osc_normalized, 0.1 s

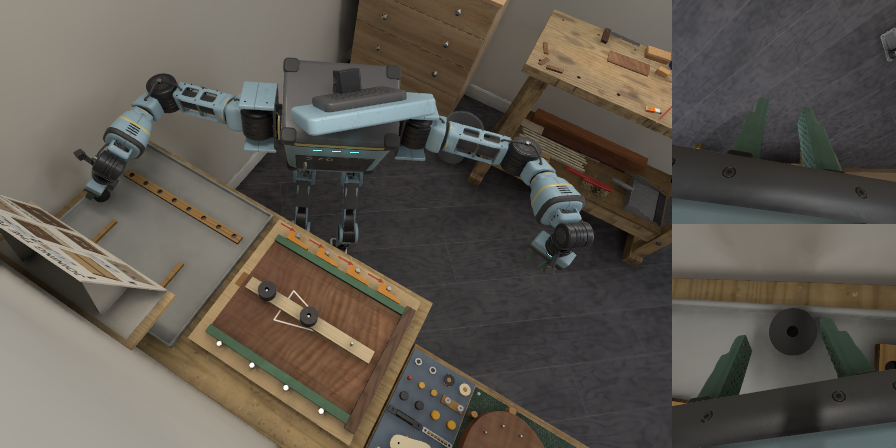R 201 -789 81, -14 -57 -81, -97 25 0, 68. L 449 632 157, -5 5 -100, -69 -73 0, 30. Base. Camera 938 -92 1267, -47 8 -88, 0 100 9

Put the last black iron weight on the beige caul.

[-0.009, -0.008, 0.000, 0.000, 0.000, -0.008, -0.24, 0.000, 0.000, 0.000, 0.000, 0.000, 0.000, 0.45, 0.000, 0.000, 0.000]
